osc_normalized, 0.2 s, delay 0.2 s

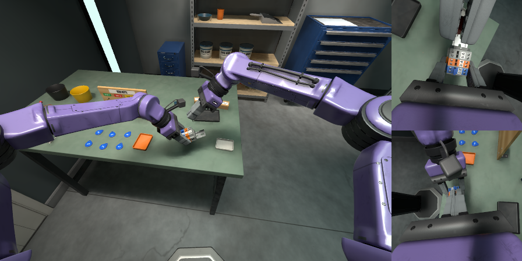R 555 0 202, -7 62 -78, 99 12 1, 3. L 539 28 102, 9 -56 -82, -99 -17 1, 48. Camera 130 -2 578, 68 -2 -73, -3 -100 0

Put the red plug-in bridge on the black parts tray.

[0.205, -0.117, -0.074, 0.009, 0.002, -0.208, 1.00, -0.002, -0.019, -0.121, 0.151, 0.043, 0.115, 0.20]
